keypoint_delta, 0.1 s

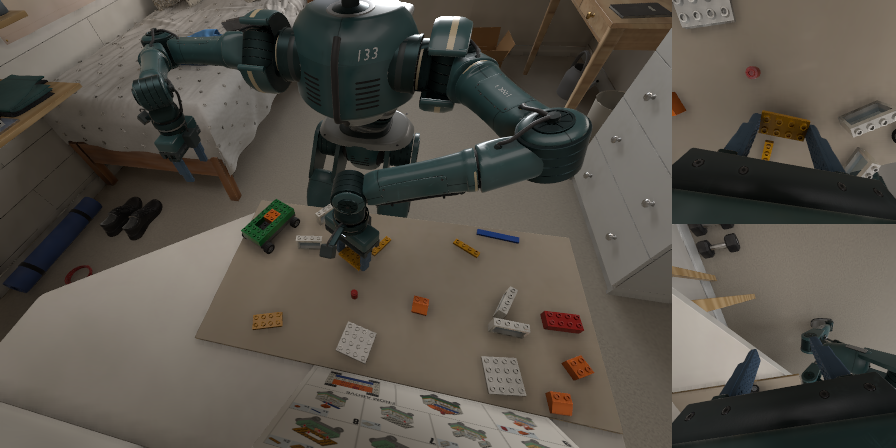R -412 523 614, 0 100 0, 18 0 98, 70. L -7 599 368, -1 100 -1, -71 0 70, 63. Base. Camera 653, -6 79 61, 100 7 0

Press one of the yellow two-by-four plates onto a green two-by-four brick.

R500499500 L467478527506500491494500508 B500500500
